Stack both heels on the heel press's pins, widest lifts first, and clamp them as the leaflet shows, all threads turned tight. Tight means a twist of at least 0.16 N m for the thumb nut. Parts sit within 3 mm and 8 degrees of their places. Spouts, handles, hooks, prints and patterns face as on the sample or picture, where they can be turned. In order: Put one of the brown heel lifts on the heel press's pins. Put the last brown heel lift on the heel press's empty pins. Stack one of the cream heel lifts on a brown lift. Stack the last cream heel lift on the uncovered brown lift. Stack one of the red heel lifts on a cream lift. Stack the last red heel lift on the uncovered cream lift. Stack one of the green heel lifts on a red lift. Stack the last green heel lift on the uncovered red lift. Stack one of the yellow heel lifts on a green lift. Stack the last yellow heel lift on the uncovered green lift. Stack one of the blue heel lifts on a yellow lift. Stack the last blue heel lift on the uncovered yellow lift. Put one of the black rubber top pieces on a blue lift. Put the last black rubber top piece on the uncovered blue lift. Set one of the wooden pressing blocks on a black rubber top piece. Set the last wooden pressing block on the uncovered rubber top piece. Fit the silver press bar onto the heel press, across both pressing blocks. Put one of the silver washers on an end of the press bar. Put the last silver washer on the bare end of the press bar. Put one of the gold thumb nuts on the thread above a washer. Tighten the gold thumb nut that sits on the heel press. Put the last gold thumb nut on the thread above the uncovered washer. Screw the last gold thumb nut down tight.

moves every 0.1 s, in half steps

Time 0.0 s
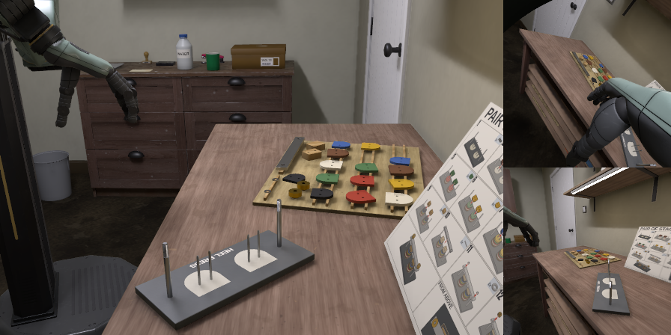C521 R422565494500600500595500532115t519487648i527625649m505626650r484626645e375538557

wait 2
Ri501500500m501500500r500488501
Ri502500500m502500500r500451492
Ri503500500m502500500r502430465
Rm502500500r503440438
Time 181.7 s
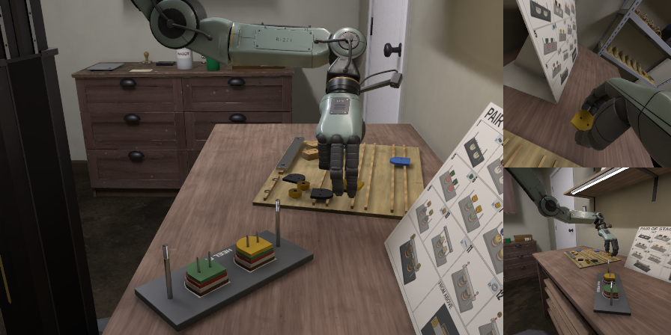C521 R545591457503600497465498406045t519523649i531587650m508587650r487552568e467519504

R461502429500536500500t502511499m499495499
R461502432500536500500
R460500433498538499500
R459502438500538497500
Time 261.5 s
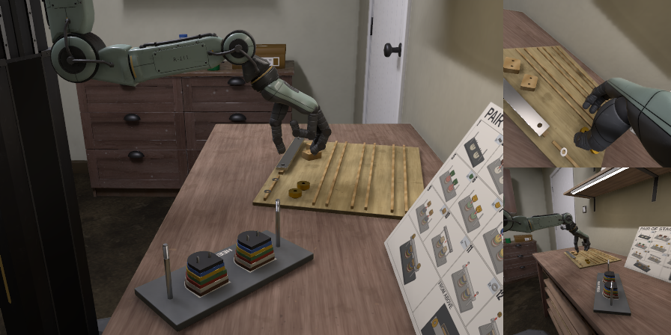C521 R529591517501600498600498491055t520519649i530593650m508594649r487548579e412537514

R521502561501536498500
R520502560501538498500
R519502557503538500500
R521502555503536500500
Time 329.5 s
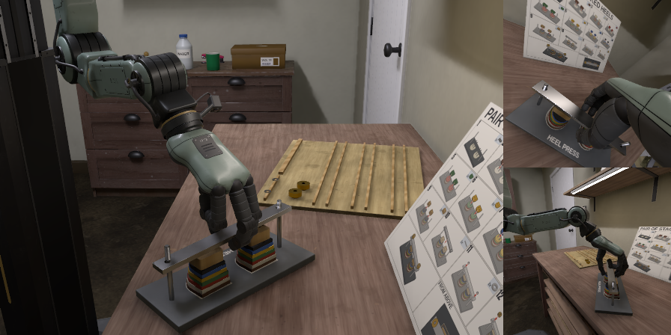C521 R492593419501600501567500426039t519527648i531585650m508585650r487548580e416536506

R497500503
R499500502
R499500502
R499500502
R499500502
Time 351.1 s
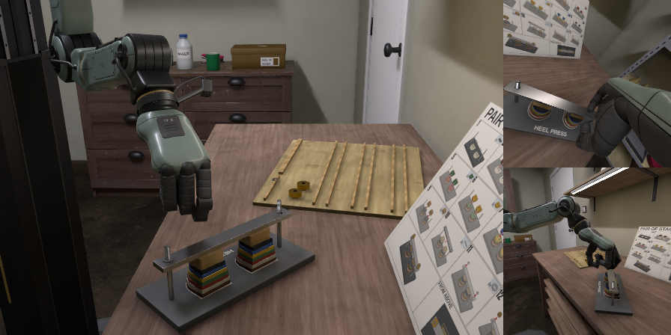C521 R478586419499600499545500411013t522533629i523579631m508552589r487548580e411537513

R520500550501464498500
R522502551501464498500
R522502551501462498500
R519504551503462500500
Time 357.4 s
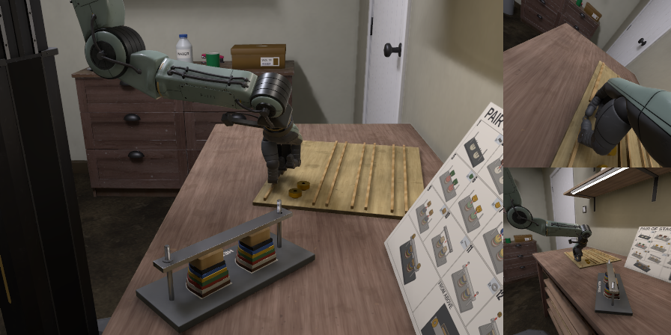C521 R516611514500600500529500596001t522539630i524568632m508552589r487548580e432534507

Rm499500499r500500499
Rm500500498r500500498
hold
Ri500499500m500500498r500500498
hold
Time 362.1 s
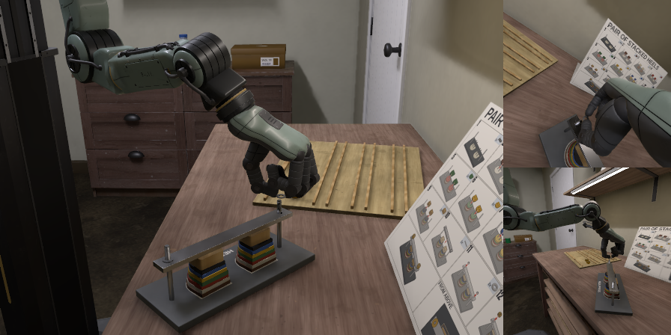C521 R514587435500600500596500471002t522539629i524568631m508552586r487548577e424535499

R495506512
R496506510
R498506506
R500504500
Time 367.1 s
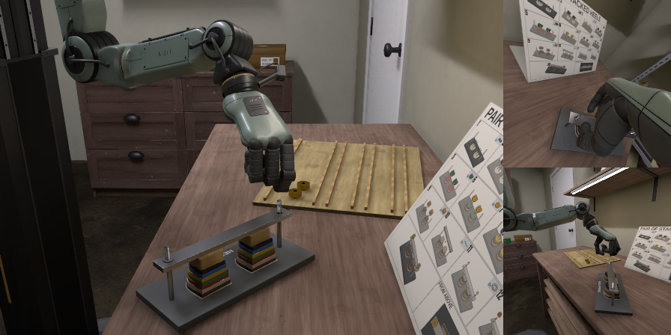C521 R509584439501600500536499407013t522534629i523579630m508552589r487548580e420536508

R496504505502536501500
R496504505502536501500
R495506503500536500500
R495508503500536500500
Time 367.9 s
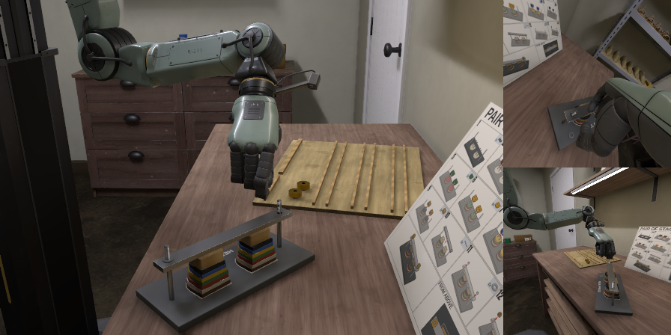C521 R507587440500600500479500402013t522534629i523579630m508552589r487548580e429535506

R496510505500536500500
R495510503502536501500
R493512502502536501500
R495514503502536501500
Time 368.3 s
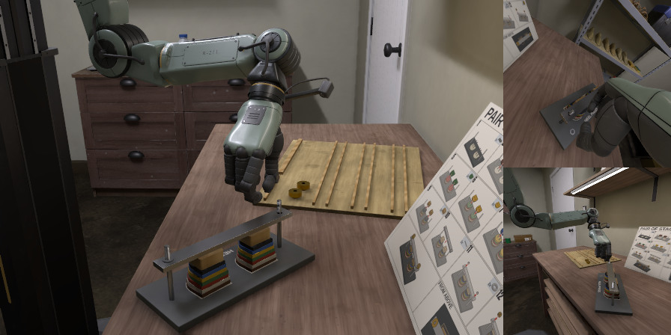C521 R505590441500600500453500412013t522534629i523579630m508552589r487548580e436533503

R496518505500536500500
R495520503500536500500
R495524503502534501500
R495528503502532501500
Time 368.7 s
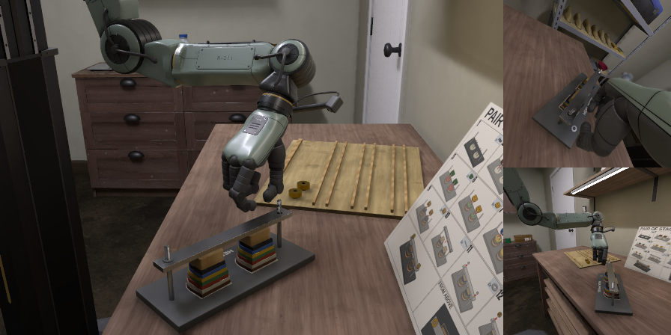C521 R504595442500600500431500428013t522534629i523579630m508552589r487548580e443531500

R495532503500530500500
R496536502500524500500
R496536502500514500500
R499526502500508500500
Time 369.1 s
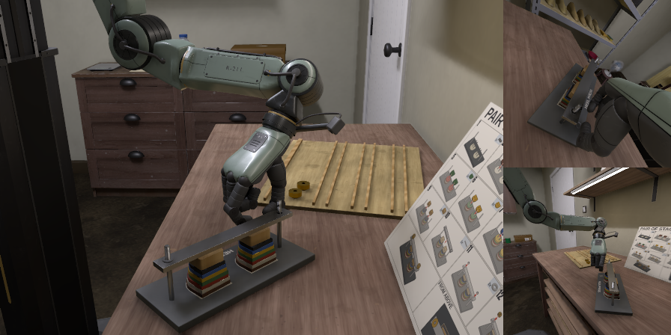C521 R503603442500600500420500440013t522534629i523579630m508552589r487548580e448528498

R499516502
R501508498
R501504498
R500502500
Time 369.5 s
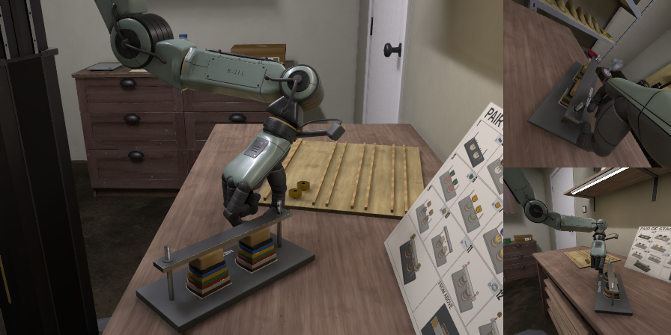C521 R503604442500600500420500441013t522534629i523579630m508552589r487548580e449528497

hold
hold
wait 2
R497508500
R496518502
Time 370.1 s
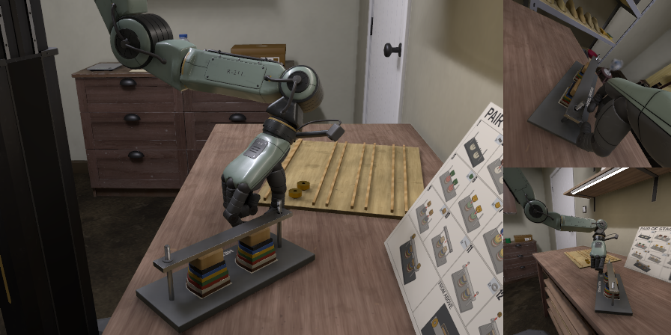C521 R503605442500600500420500440013t522534629i523579630m508552589r487548580e449528497

R496522502
R500524500
R500522500
R500518500
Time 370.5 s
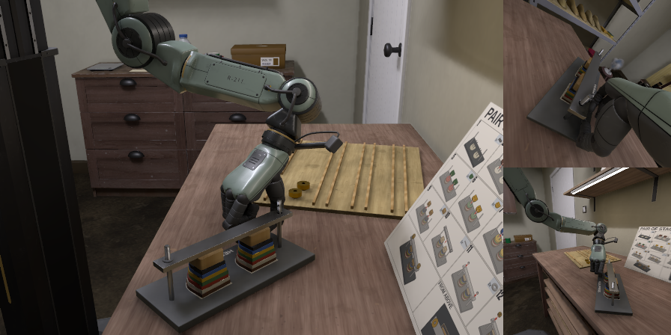C521 R503610442500600500420500440013t522534629i523579630m508552589r487548580e450527497

R500514500
R500510500
R500506500
hold
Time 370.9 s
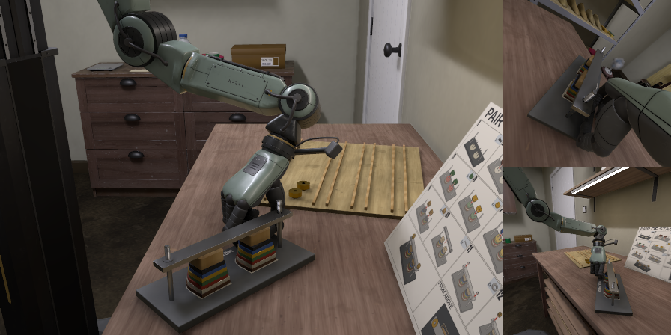C521 R503612442500600500420500440013t522534629i523579630m508552589r487548580e451527497

hold
R500502500t500503500i500497501
R500500500t500505500i500496501
hold
Ri500495500
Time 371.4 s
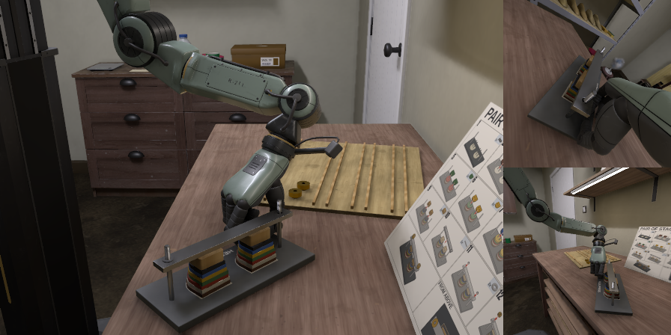C521 R503612442500600500420500440007t522538629i524576630m508552589r487548580e450527497

Ri500495500
Rt500501500
Rt500502500i500495500
Rt500502500i500496500
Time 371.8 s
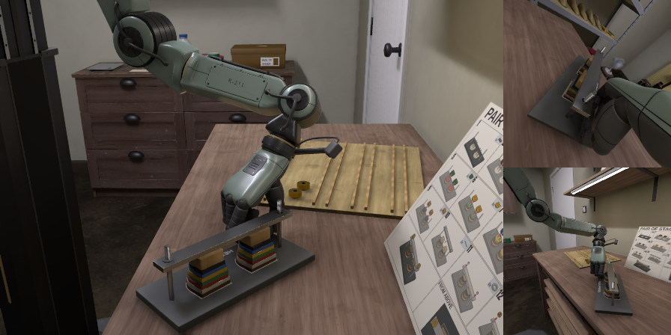C521 R503612442500600500420500440003t522540629i524571630m508552589r487548580e450527497

Rt500504500i500496501
Rt500499500i500500501
Rt500500499i500500499m500500499r500500499
Rm500500498r500500498
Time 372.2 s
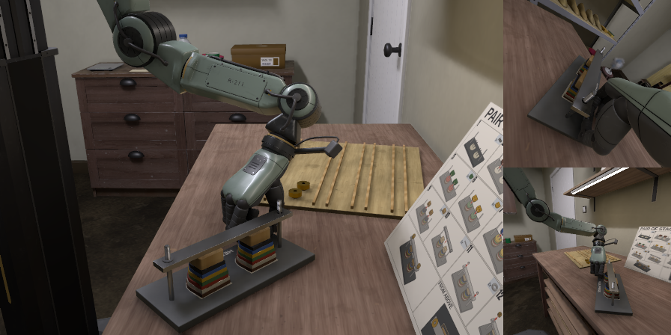C521 R503612442500600500420500440001t522540629i524569631m508552589r487548580e450527497

Rt500502499i500498499m500500497
Rr500500498
hold
Ri500498500
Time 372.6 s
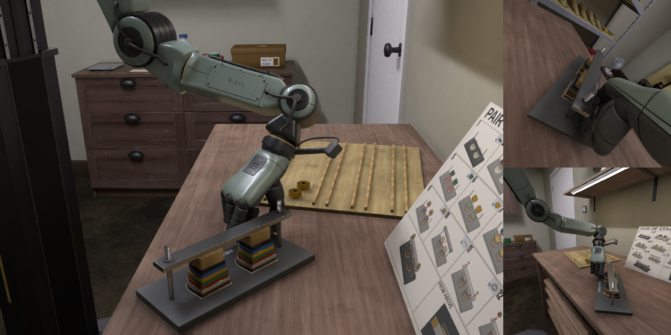C521 R503612442500600500420500440001t522540629i524568630m508552587r487549577e450527497

R500500500
R500494500
R500488500
R500484500
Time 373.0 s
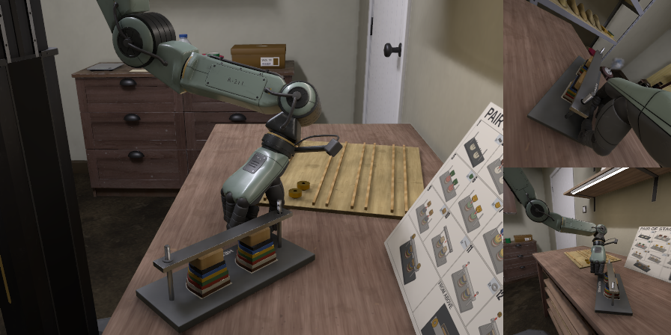C521 R503611442500600500420500440001t522540629i524568631m508552586r487548577e450527497

R497484500
R499482502500498500500
R499480502500494500500
R497476503500488500500
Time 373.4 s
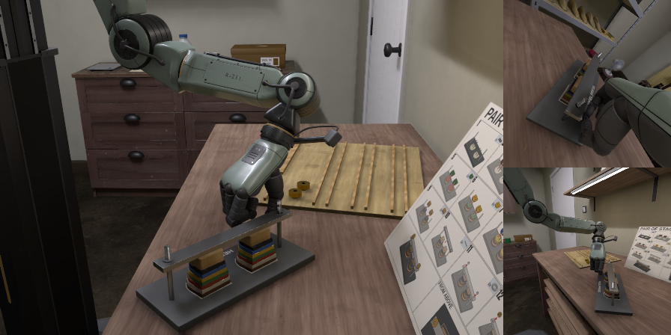C521 R503607443500600500421500439001t522540629i524568631m508552586r487548577e447528498

R496474505500484500500
R496470507500478500500
R495466509500474500500
R494466510500470500500
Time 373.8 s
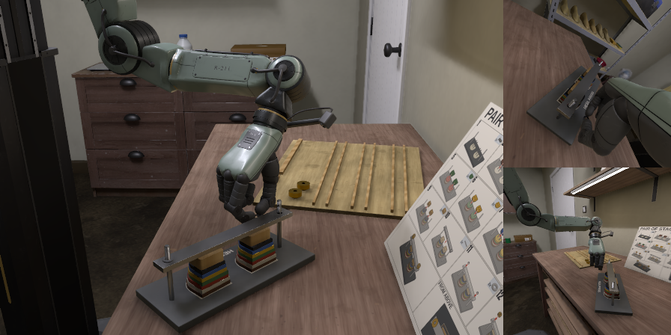C521 R502600444500600500432500427001t522540629i524568631m508552586r487548577e440532502

R492464509500466500500
R492464509500466500500
R491464511500466500500
R491466511500466500500
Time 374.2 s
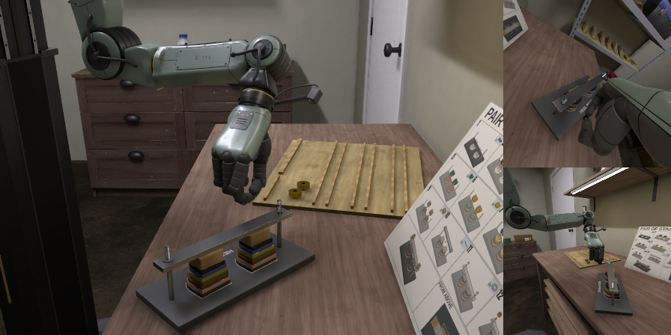C521 R500592446500600500454500411001t522540629i524568631m508552586r487548577e430535506

R494468510500466500500
R494472510500468500500
R493476508500470500500
R493482508500476500500
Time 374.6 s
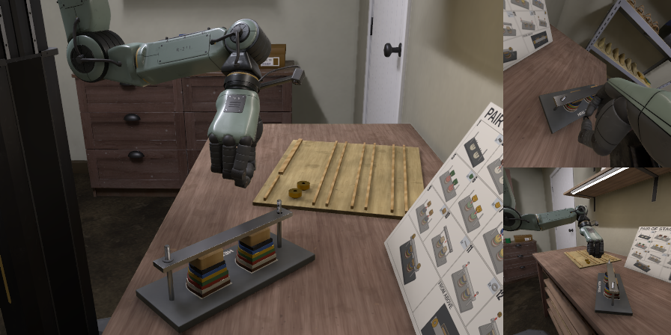C521 R498585448500600500478500403001t522540629i524568631m508552586r487548577e421536510

R495490506500482500500
R497498503500488500500
R499504502500492500500
R500506503
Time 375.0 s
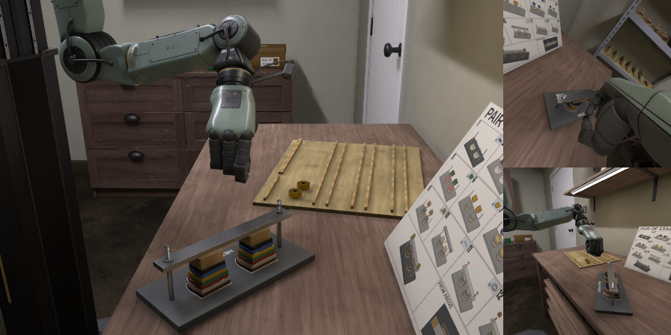C521 R497584449500600500488500401001t522540629i524568631m508552586r487548577e417537511

hold
hold
hold
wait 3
R512500489
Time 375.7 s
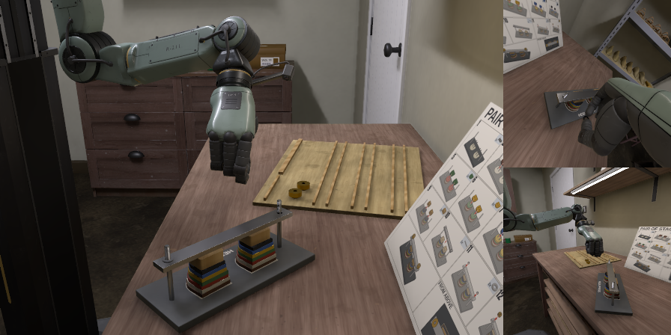C521 R498585449500600500488500401001t522540629i524568631m508552586r487548577e417537511

R525500477
R536502468
R543506460
R543506460
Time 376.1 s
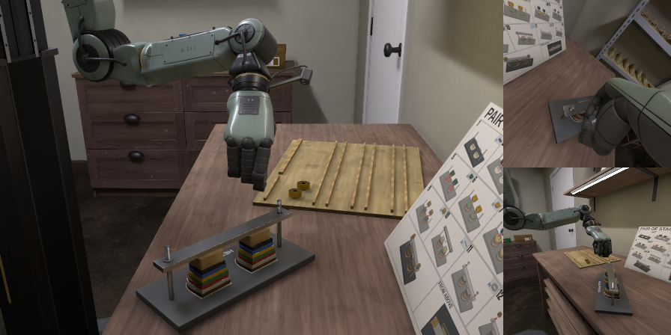C521 R506585442500600501488501401001t522540629i524568631m508552586r487548577e426535507

R539508465
R529510473
R520510483
R511508491
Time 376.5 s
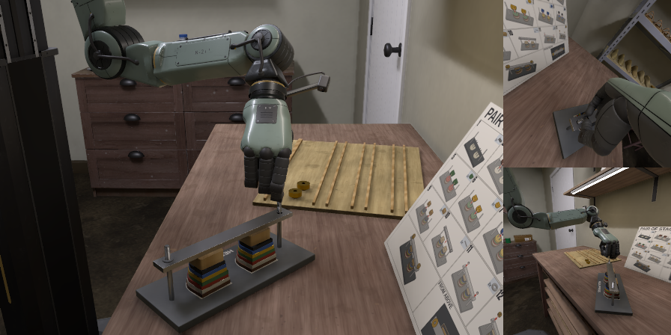C521 R512588436499600501488501401001t522540629i524568631m508552586r487548577e433534503

R504506495
hold
hold
R500500500
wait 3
R499500502
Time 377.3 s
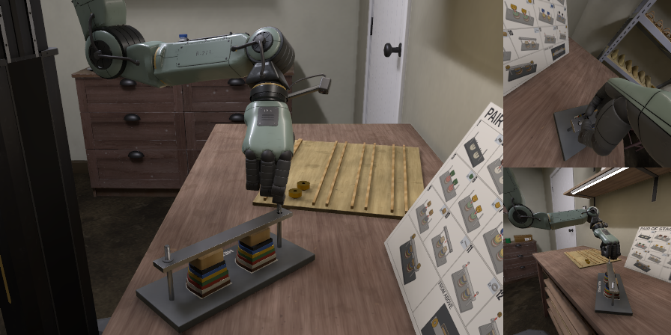C521 R512588436500600500488500401001t522540629i524568631m508552586r487548577e434533503

R500502503
R500504503
R500504500
R500504500
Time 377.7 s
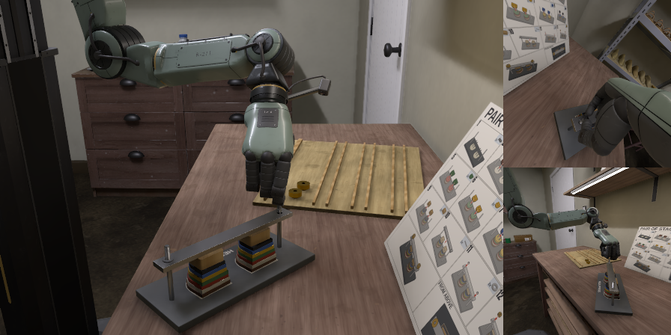C521 R512589436500600500488500401001t522540629i524568631m508552586r487548577e434533503

hold
R500502500
R500504500
hold
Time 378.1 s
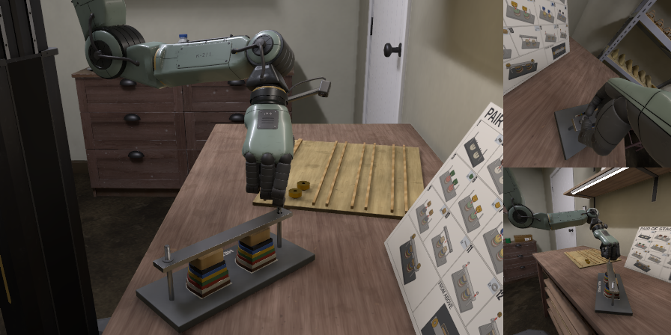C521 R513590436500600500488500401001t522540629i524568631m508552586r487548577e434533503

R500502500
hold
hold
hold
R500500500
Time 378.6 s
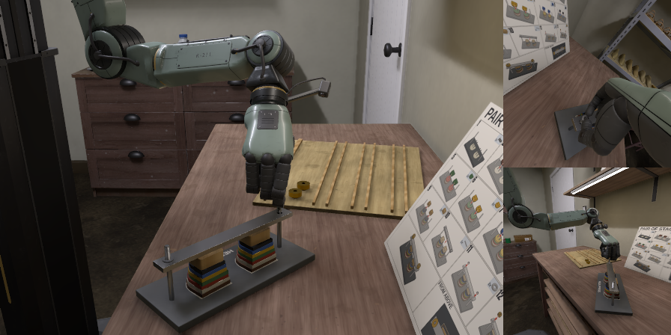C521 R513590436500600500488500401001t522540629i525568630m508552586r487548577e434533503

R500496500
R497496500
hold
hold
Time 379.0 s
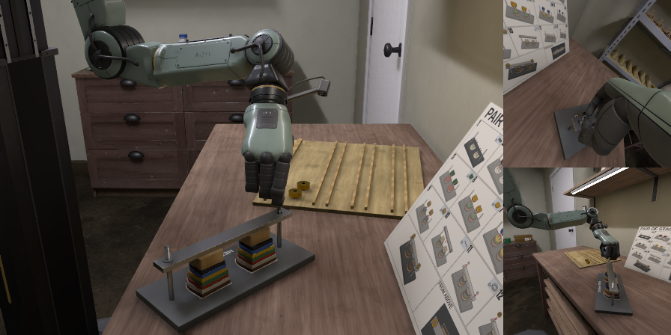C521 R512589436500600500488500401001t522540629i524568631m508552586r487548577e433534503

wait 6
R499500502
R499502502
hold
R500502500
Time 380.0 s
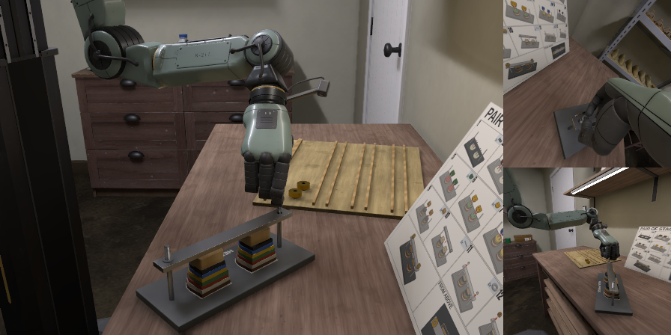C521 R512590437500600500488500401001t522540629i524568631m508552586r487548577e433534503

R500504500
R500504500
R500504500
hold
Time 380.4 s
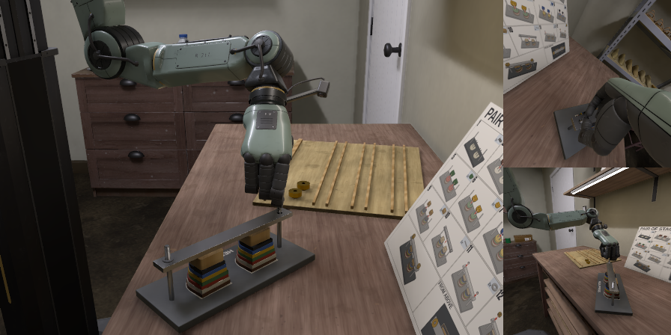C521 R512590436500600500488500401001t522540629i525568630m508552586r487548577e433534503

hold
R500502500
R500500500
hold
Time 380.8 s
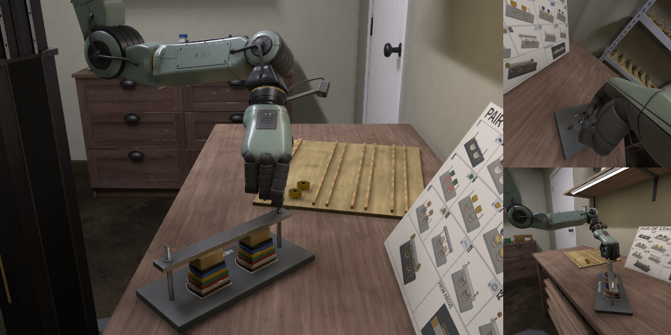C521 R512590436500600500488500401001t522540629i525568630m508552586r487548577e433534503

R498500499
hold
R500502500
hold
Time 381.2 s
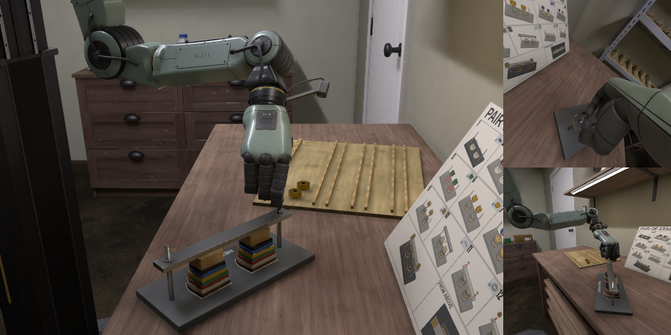C521 R512590436500600500488500401001t522540629i524568631m508552586r487548577e433534503

R500502500
hold
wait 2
R500502500
R500504500
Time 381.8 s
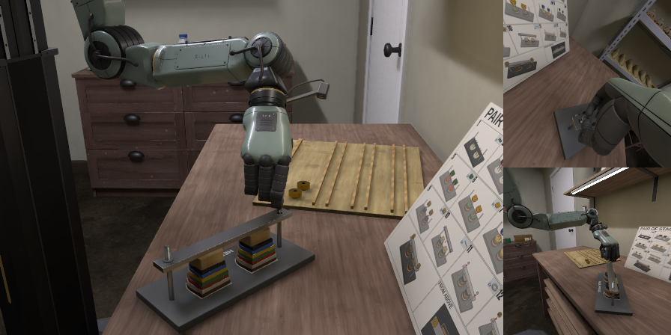C521 R512591436500600500488500401001t522540629i524568631m508552586r487548577e433534503

R500506500
hold
R500502500
hold
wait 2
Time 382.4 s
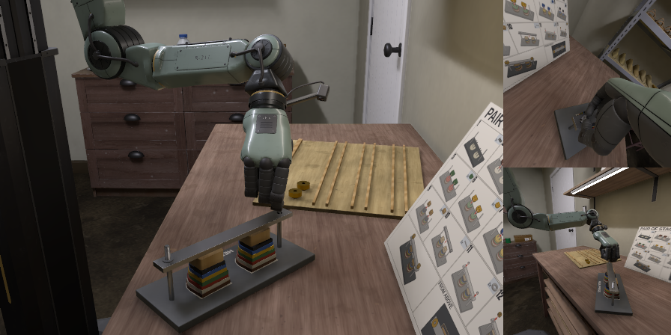C521 R512592436500600500488500401001t522540629i524568631m508552586r487548577e433534503

R500506500
R500510500
R500510500
R500510500
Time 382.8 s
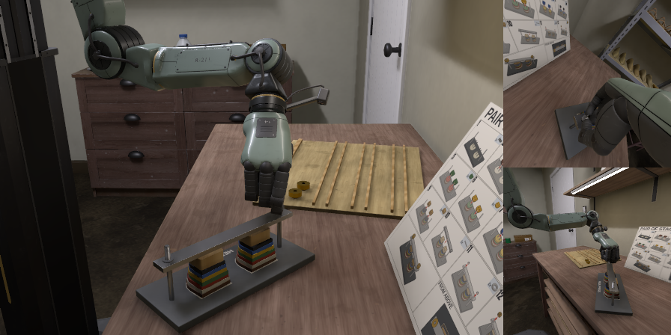C521 R512594436500600500488500401001t522540629i524568631m508552586r487548577e433534503

R500508500
R500506500
hold
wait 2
Rt500501500i500499500
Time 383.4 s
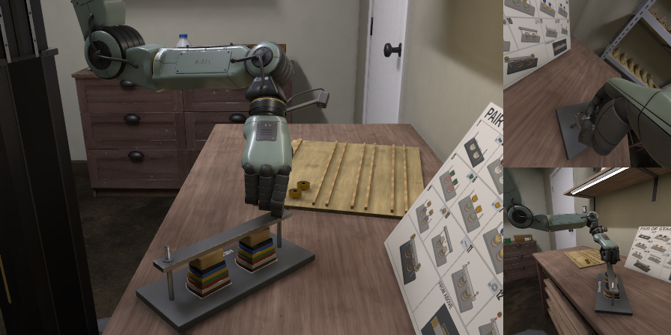C521 R512595436500600500488500401001t522540629i524568631m508552586r487548577e433534503

Rt500499500i500499500
Ri500501500
hold
Rt500498500i500502500
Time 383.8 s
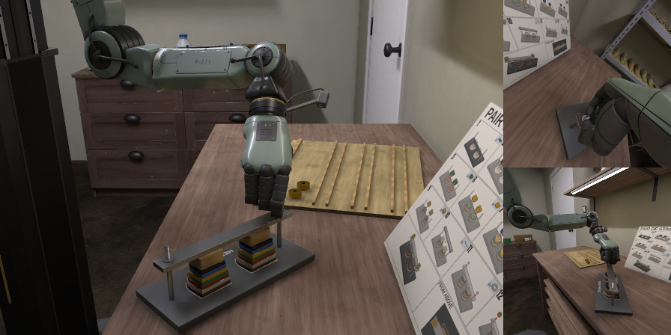C521 R512595436500600500488500401001t522540629i525568631m508552586r487548577e433534503

Rt500496500i499506500m500500501r500500501
Rt501493502i499509500m500500502r500500502
Rt501494500i499509500m500500503
Rt500497500r500500502
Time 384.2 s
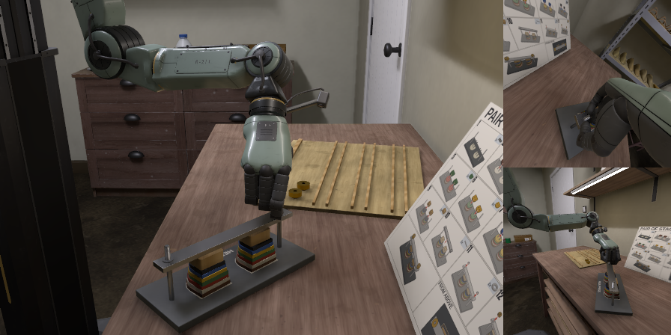C521 R512595436500600500488500401012t522533630i524577631m508552588r487548578e433534503

Rt500500499
R500494500
R500482500
R500470503500498500500
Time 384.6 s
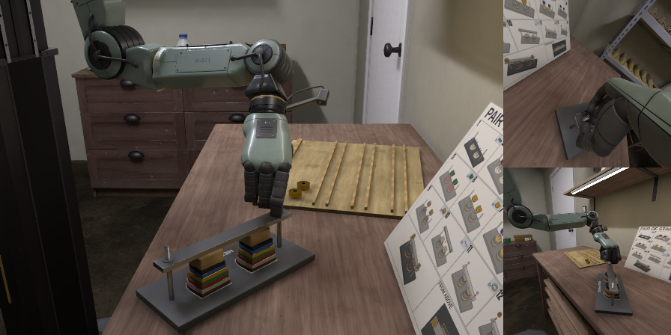C521 R512593436500600500488500401013t522534629i523579631m508552589r487548580e433534503

R500464506500494500500
R501464508500490500500
R504470514500484500500
R506472521500478500500
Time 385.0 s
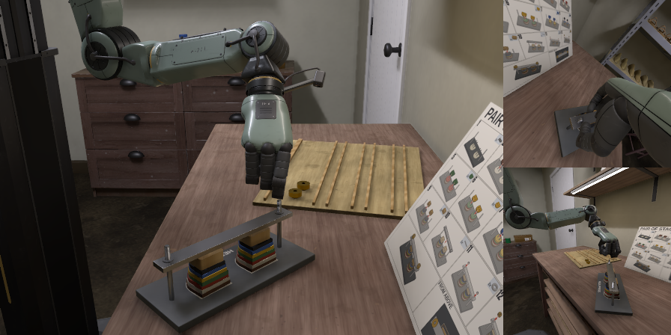C521 R512585438500600500496500400013t522534629i523579631m508552589r487548580e431534504

R508474528500472500500
R508476531500470500500
R508480531500470500500
R505486525500472500500
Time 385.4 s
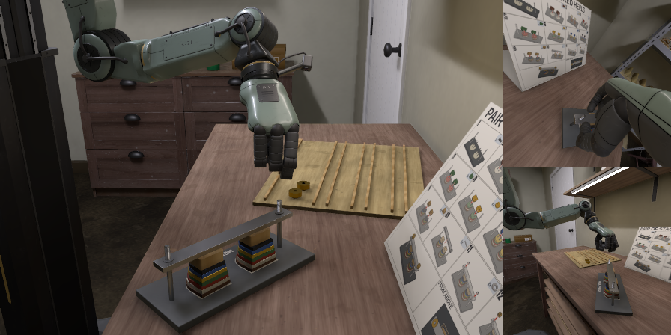C521 R514580445500600500519500402013t522534629i523579631m508552589r487548580e426535507

R504494520501478498500
R504502514501486498500
R503506508500492500500
R502508504500496500500
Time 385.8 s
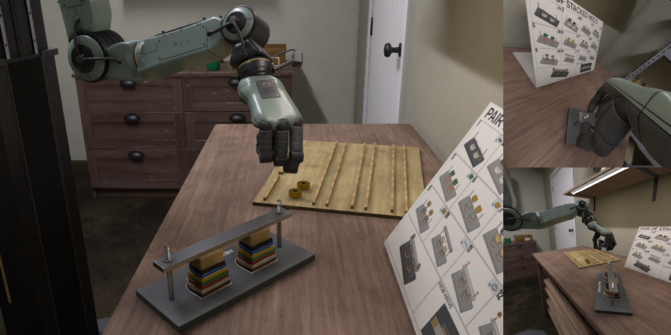C521 R515580448500600500531500405013t522534629i523579631m508552589r487548580e423536509

hold
R499502502
hold
hold
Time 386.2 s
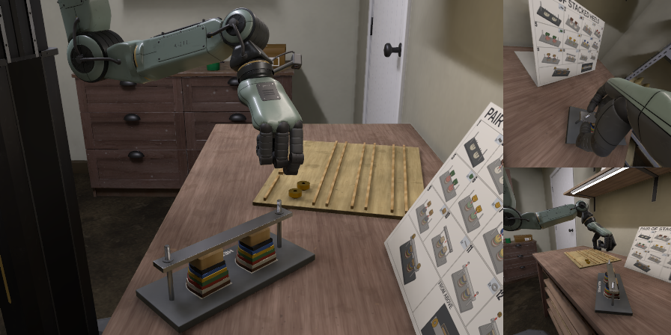C521 R515580449500600500531500405013t522534629i523579631m508552589r487548580e422536509

hold
Rt500499501i500502502m500500501
Rt501492510i499511512m499501514
Rt501476519i501528519m498514538
Rt500467518i504538515m499549555
Rt499468510i507532506m501564545
